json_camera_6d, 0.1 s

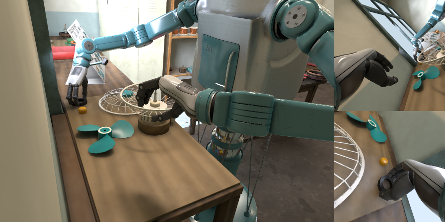R -359 -45 942, -7 88 46, -22 44 -87, 47, tips 15 15 124, 21 78 125, 4 78 125. L -36 -5 514, -63 43 64, 56 83 -1, 28, tips 15 -25 125, 21 -68 125, 4 -69 125. Base. Camera 440, 6 -89 -46
{"right": {"position": [-0.359, -0.045, 0.942], "rotation": [0.974, 0.158, -0.162, -0.216, 0.438, -0.873], "gripper": 0.047, "thumb": [0.015, 0.015, 0.124], "index": [0.021, 0.078, 0.125], "middle": [0.004, 0.078, 0.125]}, "left": {"position": [-0.036, -0.005, 0.514], "rotation": [0.537, -0.357, 0.764, 0.560, 0.829, -0.006], "gripper": 0.028, "thumb": [0.015, -0.025, 0.125], "index": [0.021, -0.068, 0.125], "middle": [0.004, -0.069, 0.125]}, "base": [0.000, 0.000, 0.000]}

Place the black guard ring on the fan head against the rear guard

{"right": {"position": [-0.359, -0.045, 0.942], "rotation": [0.974, 0.158, -0.161, -0.216, 0.439, -0.872], "gripper": 0.033, "thumb": [0.016, 0.032, 0.122], "index": [0.020, 0.066, 0.123], "middle": [0.004, 0.071, 0.123]}, "left": {"position": [-0.036, -0.005, 0.514], "rotation": [0.537, -0.358, 0.764, 0.560, 0.828, -0.006], "gripper": 0.028, "thumb": [0.015, -0.025, 0.125], "index": [0.021, -0.068, 0.125], "middle": [0.004, -0.068, 0.125]}, "base": [0.000, 0.000, 0.000]}
